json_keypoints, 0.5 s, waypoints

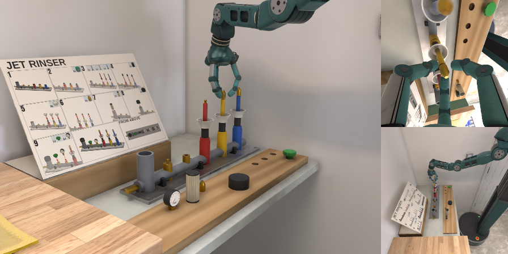R 651 10 200, -26 4 -97, -95 15 26, 27, tips 0 -21 152, 19 11 152, -19 11 152. Base. Camera -293 673 382, 84 -48 -25, -50 -87 0
{"arm": {"points": [681.7, 5.0, 316.3, 673.5, 6.4, 194.3, 628.6, 13.4, 206.5], "thumb": [0.0, -21.4, 152.4], "index": [18.9, 10.9, 152.1], "middle": [-19.2, 11.1, 152.2]}, "base": [0.0, 0.0, 0.000]}

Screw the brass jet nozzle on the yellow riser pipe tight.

{"arm": {"points": [681.0, 4.4, 316.3, 666.3, 7.0, 196.1, 634.7, 12.5, 204.6], "thumb": [0.0, -14.5, 152.4], "index": [13.8, 8.3, 152.1], "middle": [-12.7, 7.6, 152.2]}}
